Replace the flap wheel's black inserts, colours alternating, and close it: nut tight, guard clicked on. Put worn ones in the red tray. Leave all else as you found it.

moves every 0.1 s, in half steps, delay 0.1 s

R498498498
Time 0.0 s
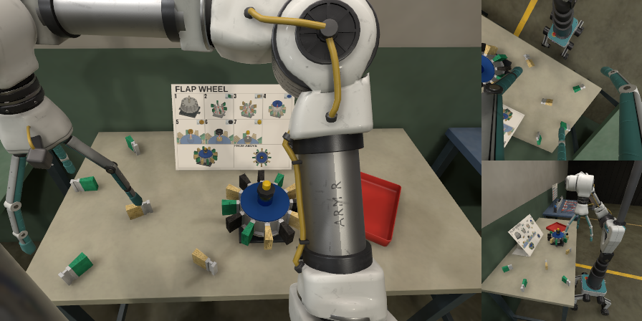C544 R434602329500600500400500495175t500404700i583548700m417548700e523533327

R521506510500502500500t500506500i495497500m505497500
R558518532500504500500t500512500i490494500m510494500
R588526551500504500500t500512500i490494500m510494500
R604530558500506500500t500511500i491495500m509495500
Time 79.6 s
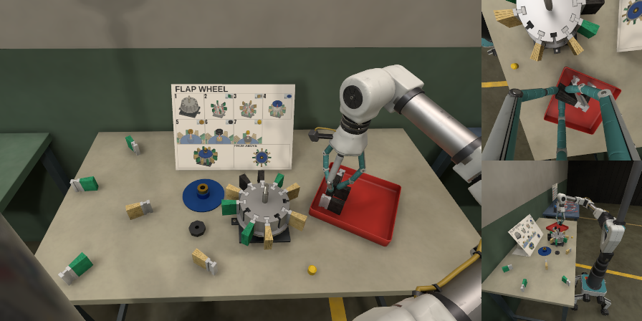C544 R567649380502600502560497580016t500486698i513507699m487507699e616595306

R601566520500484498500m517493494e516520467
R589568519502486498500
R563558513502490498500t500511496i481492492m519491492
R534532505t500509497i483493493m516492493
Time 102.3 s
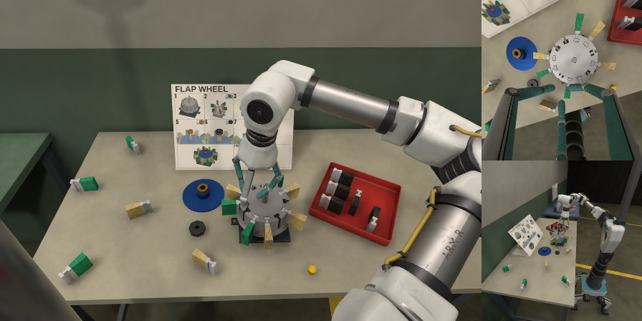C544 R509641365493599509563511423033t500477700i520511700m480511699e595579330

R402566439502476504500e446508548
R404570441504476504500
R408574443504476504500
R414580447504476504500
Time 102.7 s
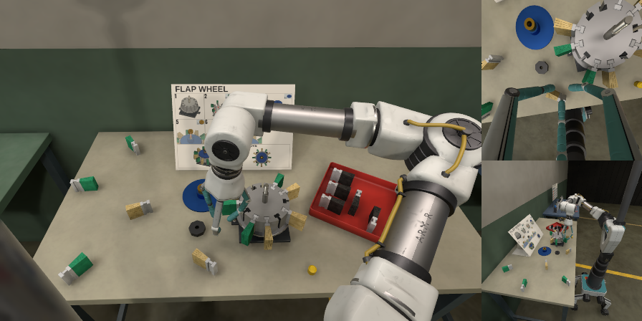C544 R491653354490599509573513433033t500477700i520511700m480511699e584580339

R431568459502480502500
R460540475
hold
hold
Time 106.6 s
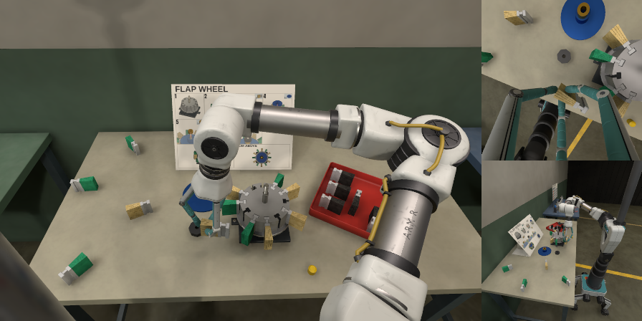C544 R484652353484599501599516495017t500484699i513507700m487507700e583584342

R564506557500412498500
R541528537500444498500
R519528517502472498500
hold
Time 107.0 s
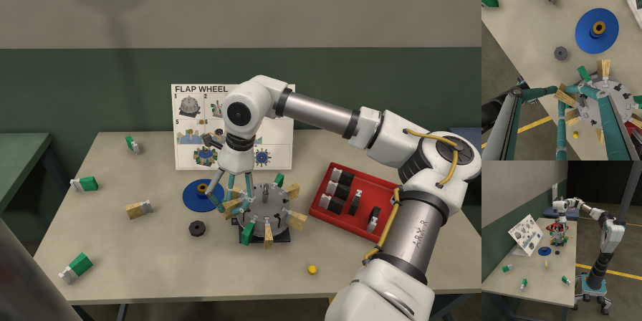C544 R496650363486599492588516546017t500484699i513507700m487507700e588591339

hold
hold
R496502500
R496504500
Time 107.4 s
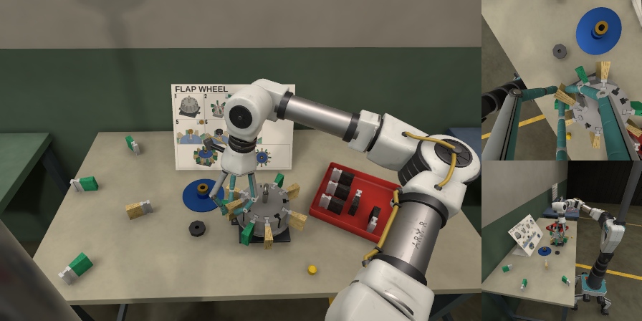C544 R497653364487599492584515553017t500484699i513507700m487507700e589592339

R498506500
R498506498
R498506498
R498506496
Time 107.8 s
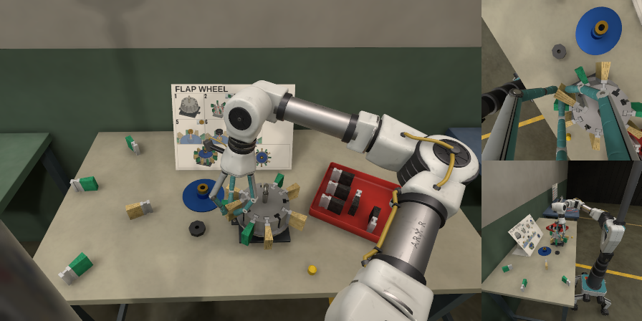C544 R497655365488599492584515553017t500484699i513507700m487507700e589592340

hold
R498502496
R498502498
R498504498
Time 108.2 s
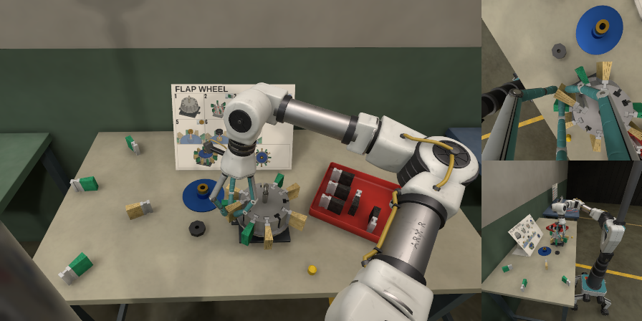C544 R497656364488599492584515553017t500484699i513507700m487507700e589593340

hold
hold
hold
R498486498
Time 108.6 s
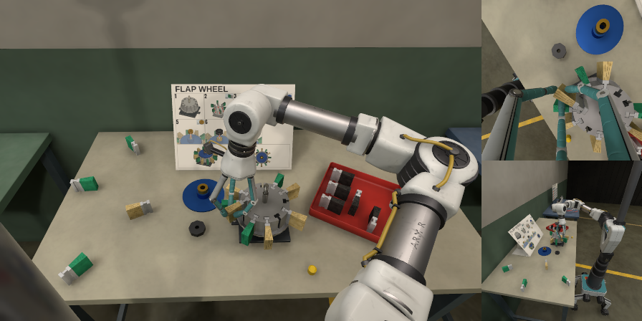C544 R497656364488599492584515553018t500484700i513507700m487507700e589593340

R498476498
R498476498
hold
hold
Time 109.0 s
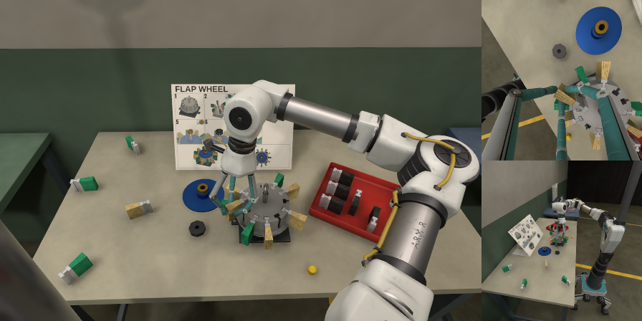C544 R497654364488599492584515553017t500484700i513507700m487507700e589592339

hold
R496502498500502500500
R496506498
R498508498
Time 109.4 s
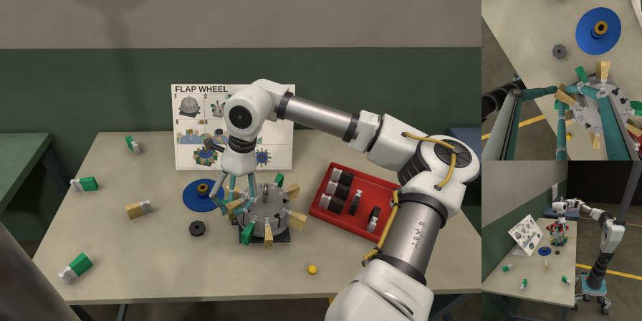C544 R497654364487599492584515552017t500484700i513507700m487507700e589592339

R498508500
R498506498
R498504498
R498502496
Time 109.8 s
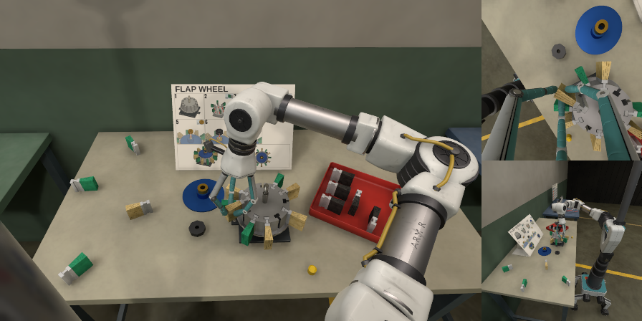C544 R497655364487599492584515552017t500484700i513507700m487507700e589593340

R500502496
R498502496
R498504498
hold
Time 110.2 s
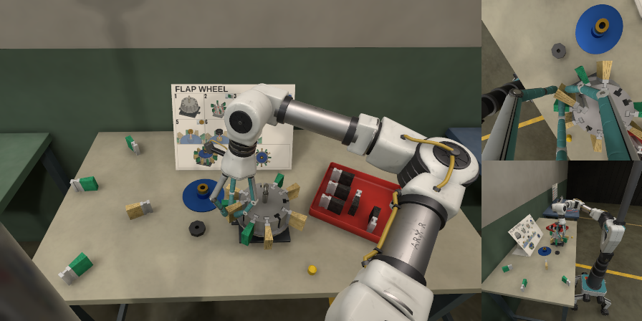C544 R497656364487599492584515552017t500484700i513507700m487507700e589593339

hold
hold
R498506498
R498516498e502504498
R498528498e506508496
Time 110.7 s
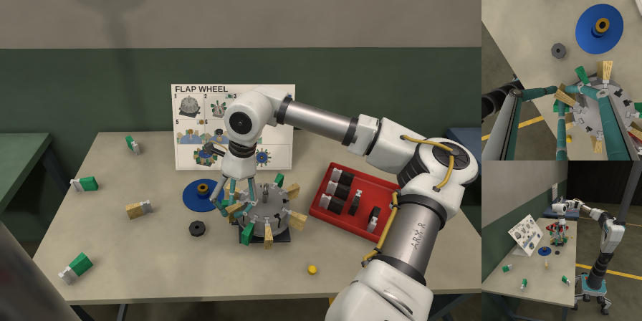C544 R497657364487599492584515552017t500484700i513507700m487507700e589594340

R498534498
R498538498
R498538498
R498532498
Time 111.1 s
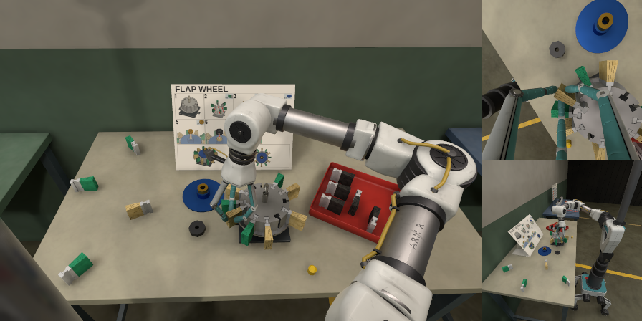C544 R497663364488599492584515552017t500484700i513507700m487507700e589595340

R498522498
R498512498
hold
hold
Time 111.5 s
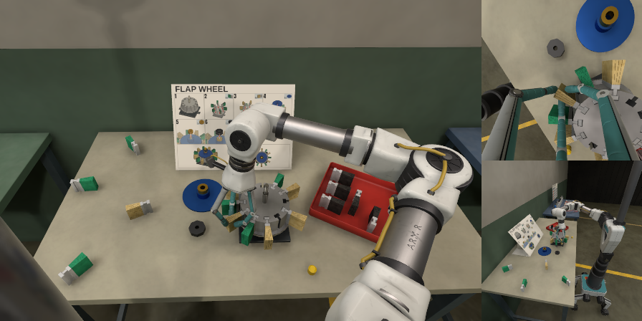C544 R497668364488599492584515552017t500484700i513507700m487507700e590598340

hold
Rt500501500i499500500m501500500
Rt500501500i500500501m500500501
Rt500499500i501500500m499500500
Rt500498499i501500499m499501499
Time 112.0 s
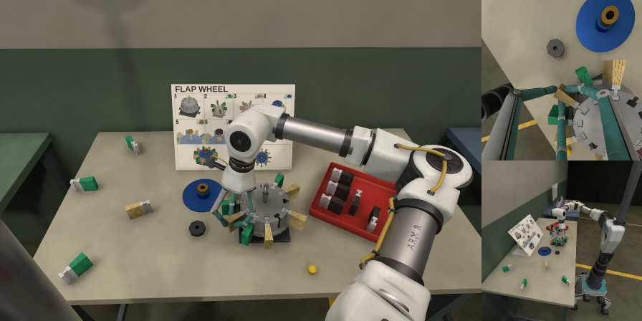C544 R497668364487599492584515552020t500483700i514507700m486508701e590598340

Rt500498500i501501499m499501499
Rt500497500i502502500m498502500
Rt500495500i505504500m494504500
Rt500496500m495503500
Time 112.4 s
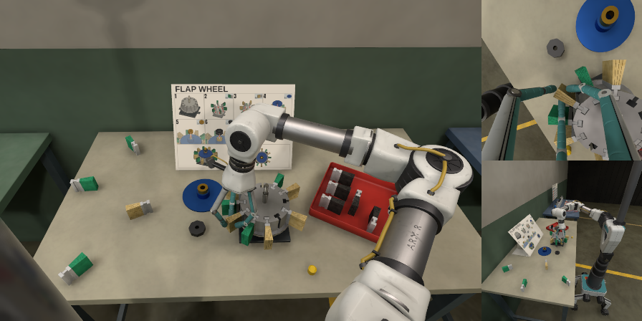C544 R497668364487599492584515552025t500480700i516509700m484509700e590598340

hold
hold
R498480498
R498450498
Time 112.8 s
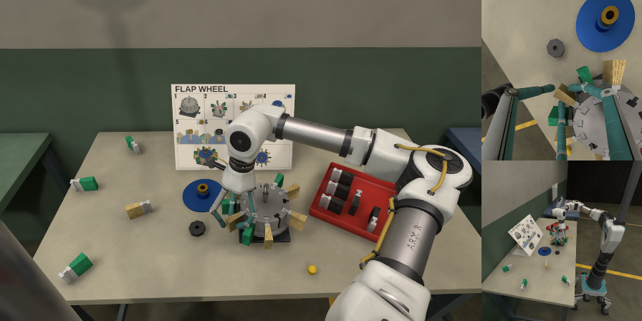C544 R497668364487599492584515552032t500477700i519511700m481511700e590598340

R482430501500502500500
R453432507500504500500
R421454516500504500500e437470539
R394482526500506500500
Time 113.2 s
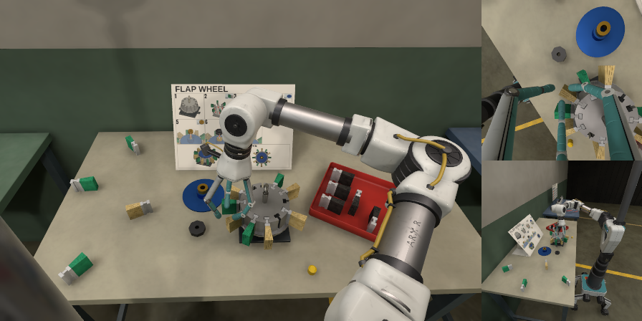C544 R495658365487599492585515551033t500477700i520511700m480512700e587594341

R378502529500508500500
R372514529500508500500
R372518529500508500500
R372520529502508502500
